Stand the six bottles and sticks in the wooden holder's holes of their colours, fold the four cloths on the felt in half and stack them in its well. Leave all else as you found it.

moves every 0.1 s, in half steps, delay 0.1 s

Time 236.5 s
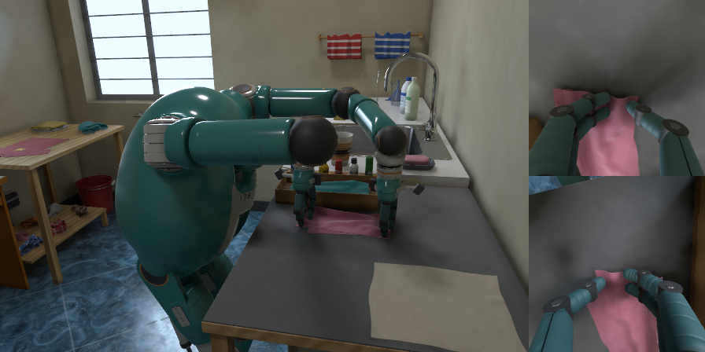C520 R524622508501600502540498591024t500475646i512515646m488518646e520548435 L573623489502600505461505408022t500523645i512484646m488484647e561555559

R504506505i500495500m500496500 L505504509t500499500i500505500m500505500
R504506505t500501499i500495500m500495500 L505504509t500499500i500505500m500505500
R504506505t500501500i500495500 L504504507i500505500m500505500
R504506505t500501500i500495500m500495500 L504504507t500499500i500505500m500506500
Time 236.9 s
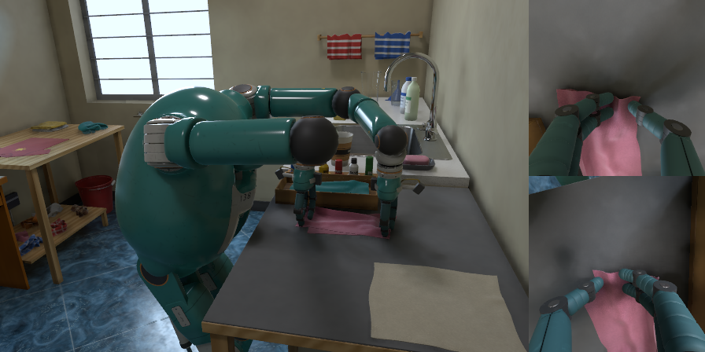C520 R524622509501600502540498591023t500472646i512509647m488514646e520548436 L574623490502600504461505408019t500525646i512489647m488490647e561555560

Rt500501500i500495500m500495500 L505504509i500505500m500506500
Ri500495500m500495500 Li500505500m500506500
Rt500501500i500495500m500495500 Li500505500m500506500
R503508501i500495500m500495500 Li500505500m500505499
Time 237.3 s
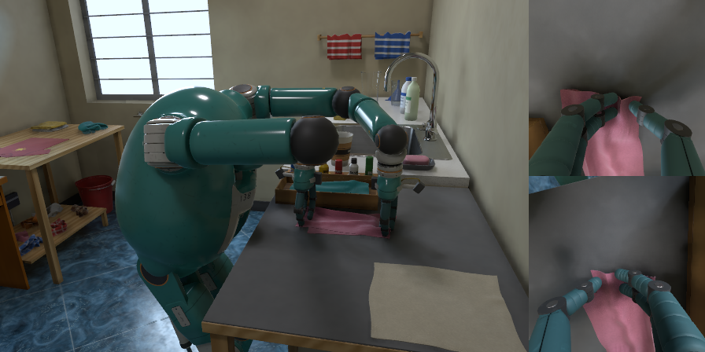C520 R524622510501600502540498591020t500470646i512504647m488510647e520548436 L574623491502600504461505408014t500526646i512494647m488495647e561555561

Rm500494500 Lt500497499i500501500m500503499
Rt500503499i500499499m500498499 Lt500493498i500503498m500505497
Rt500507498i500497498m500496498 Lt500490497i500505497m500506497
Rt500511497i500495497m500494497 Lt500490497m500506497
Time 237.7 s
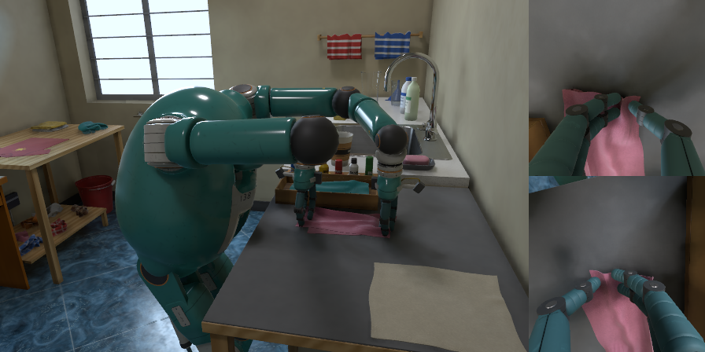C520 R524622510501600502540497591018t500468646i512500646m488507647e520548436 L574623491502600505461505408007t500523645i512498646m488499646e561555561

Rt500511498m500494498
L500502500i500502499m500505498
Rm500498499 Lt500496499
Ri500499500
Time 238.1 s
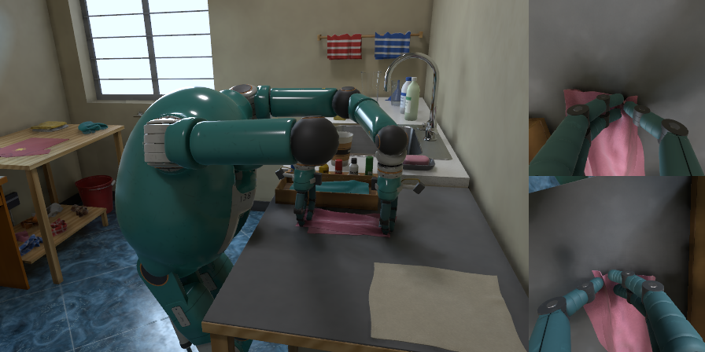C520 R524622509501600502540498591007t500474645i512496644m488501644e520548436 L574623491502600505461506408000t500518644i512501644m488501645e561555561

Rt500507499i500498500m500499500
hold
Rt500513497i500495498m500495498 Lt500490496i500506497m500509496
R501504504t500520493i500490494m500490495 Lt500483493i500511494m500514493
Rt500519493m500490494 Lt500483493i500511494
Rt500515494m500491496
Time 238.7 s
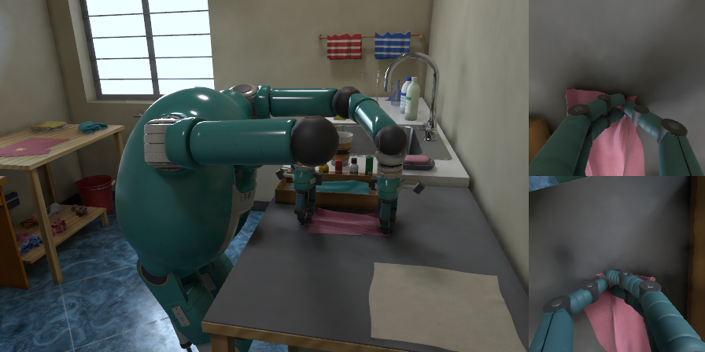C520 R524623510501600502540498591000t500482643i512493643m488496642e520548436 L574623491502600505461505408000t500516643i512503644m488503644e561555561

Lt500484493m500512493
Li500511495
hold
Rm500492496
Li500511494
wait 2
R500496500 L502498499
R500492500 L502492499
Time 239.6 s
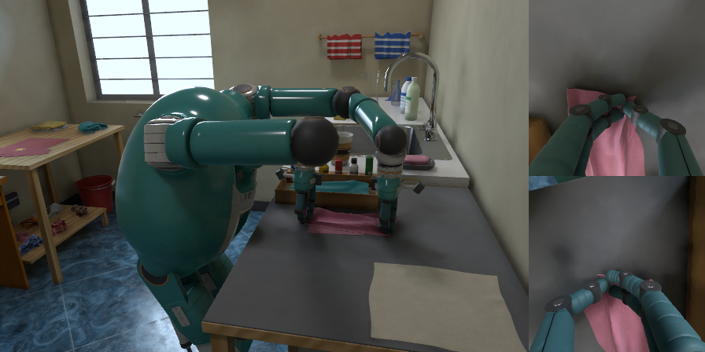C520 R524623510501600503540497591000t500482643i512493643m488495643e520548436 L574623491502600505461505408000t500516644i512503644m488503644e561555561

R501486502 L501486502
R501484502 L501484502t500484493
R501480502 L501480502
R501478502 L501480504
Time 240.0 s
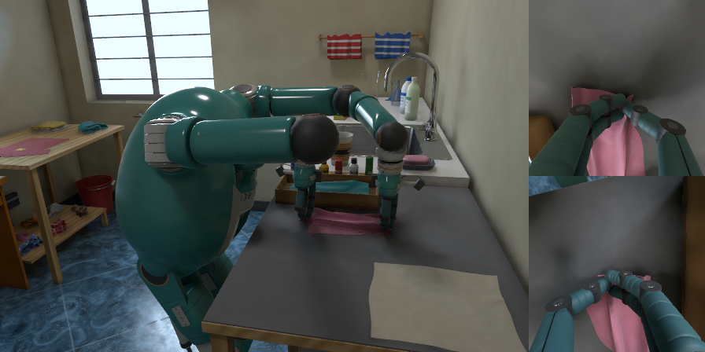C520 R524619510501600503540497592000t500483643i512493643m488495643e520546436 L574620491502600505461505408000t500515644i512504644m488503644e561553561

R501478504 L501478504
R502478506 L501478504
R502478506e500480506 L502478506
R500478506 L503478508
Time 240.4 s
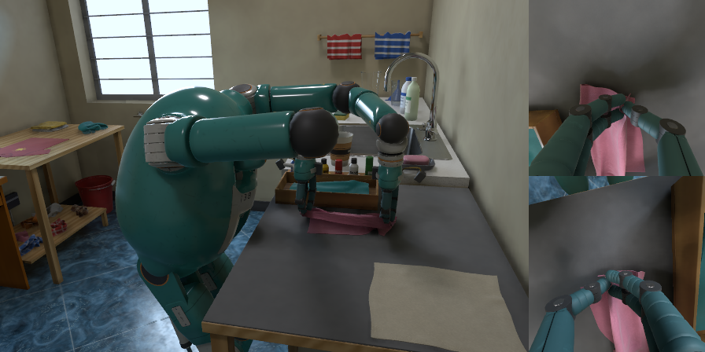C520 R525614511501600503540497592000t500483643i512493643m488495643e520543437 L575615492502600505461505408000t500515644i512503644m488503644e561550563

R503480508 L503480508
R503482508 L502482506
R502488506 L501488504
R501490504 L501490504
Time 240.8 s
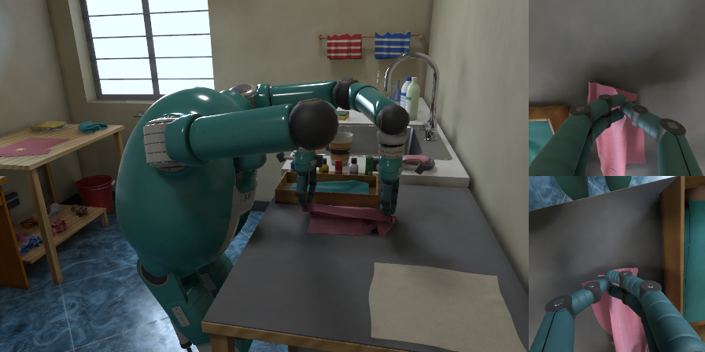C520 R525610513501600503540497591000t500483643i512493643m488495643e520540438 L575611494502600505461505408000t500515644i512503644m488503644e562548564

hold
L501498502
hold
hold
R501496502 L500496500
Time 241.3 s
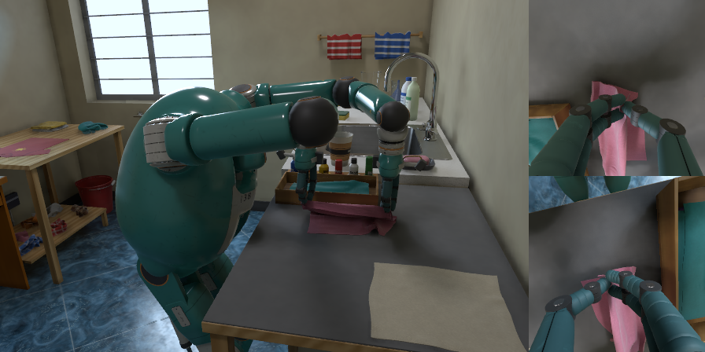C520 R525609513501600503540497591000t500483643i512493643m488495643e520540438 L575610494502600505461505408000t500515644i512503644m488503644e562548565

R501490502 L501490502
R501484504 L501484504
R501482504 L501484504498500501500e499486504
R499482504 L501482504
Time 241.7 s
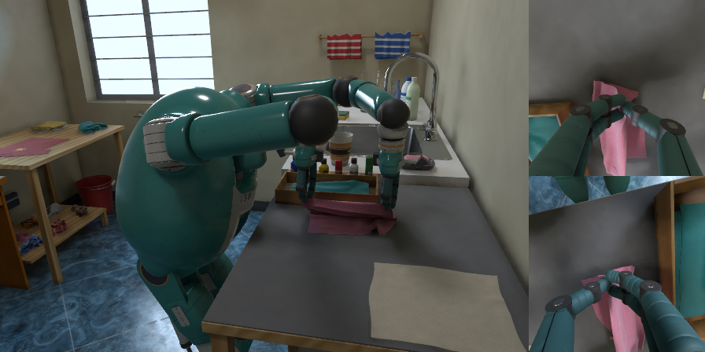C520 R525606513501600503540497591000t500483643i512493643m488495643e520538438 L575607495502600505461505408000t500515644i512503644m488503644e562546566

R499480504 L501478504
R501476504498498501500 L502476506500498500500
R501474504 L502474506
R500474506 L501474508
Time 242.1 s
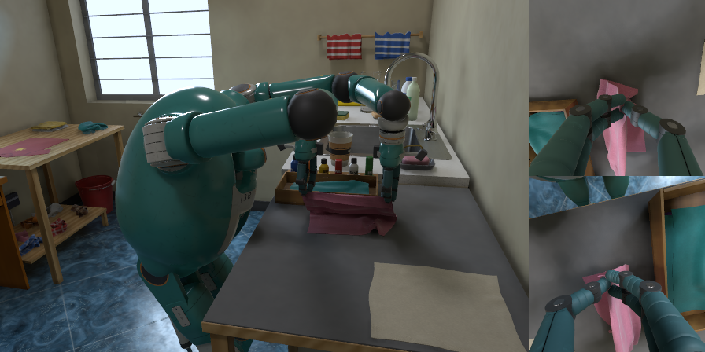C520 R526601514501600502539498592000t500483643i512493643m488495643e519535439 L576602496502600504462505408000t500515644i512503644m488503644e561543567

R500472506 L501472508
R500472506500498500500 L501470508498498501500
R500470506 L503470508
R501468508500498500500 L501470508
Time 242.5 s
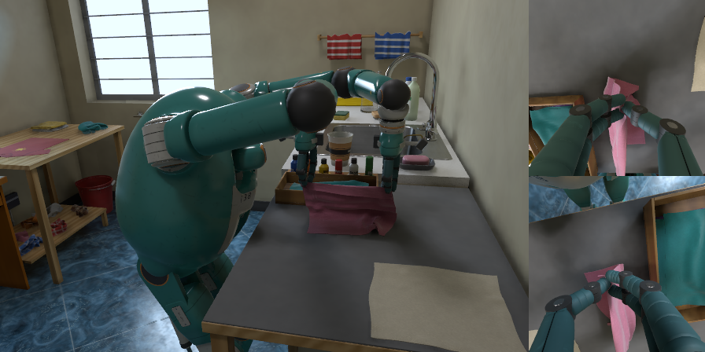C520 R526595516501600502539498592000t500483643i512493643m488495643e519532441 L576596497502600503463504407000t500515644i512503644m488503644e561540569

R501468508 L501468508500498500500
R498468507498498501500 L501466510498498501500
R498466507 L499466511498498501500
R498466507500496500500e494478508 L500466513500498500500
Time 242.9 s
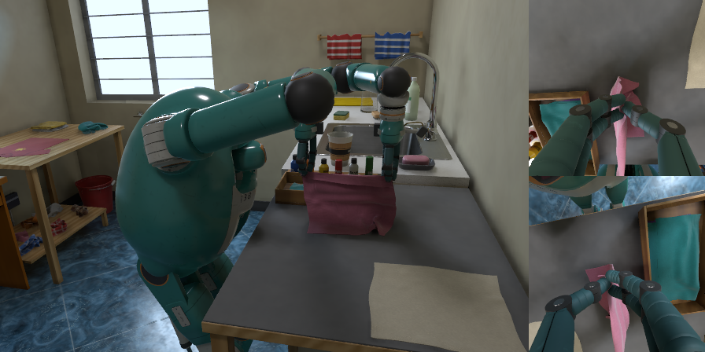C520 R525588517501600501537498593000t500483643i512493643m488495643e518528443 L576588499501600502464503407000t500515644i512503644m488503644e561536571

R496466508500496500500e494478508 L499464511500496500500
R496464508500496500500e494478508 L498464511
R494466508 L496466514498496501500
R494468508498496501500 L497468516
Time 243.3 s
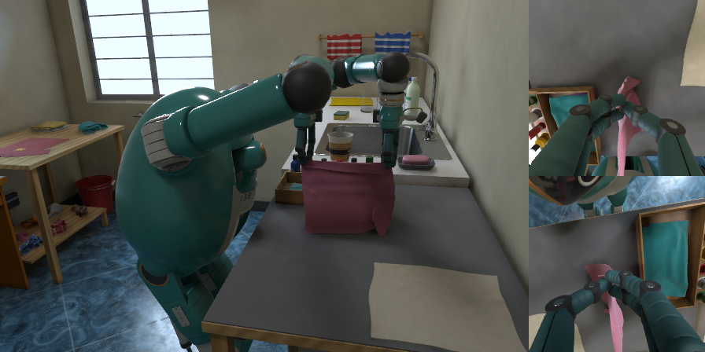C520 R525580519501600502535498594000t500483643i512493643m488495643e517523444 L576581502501600502466502406000t500515644i512503644m488503644e560532574

R495470510 L497470516500496500500t500484493
R495474510500496500500 L497474516
R495476510 L497476516499496503500
R494478513500496500500 L496478518
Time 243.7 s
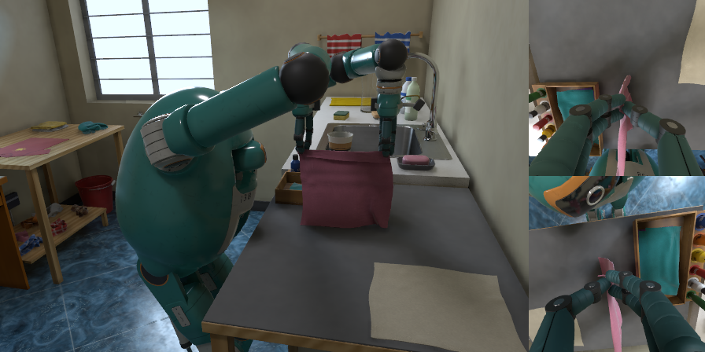C520 R523574521501600501532499595000t500483643i512493643m488495643e516520447 L575574505501600501468501405000t500515644i512503644m488503644e559530577

R493480515 L494478521500496500500
R491482516498496501500 L494480521500496500500
R491484516 L494482521500496500500
R493486515500496500500 L493486522
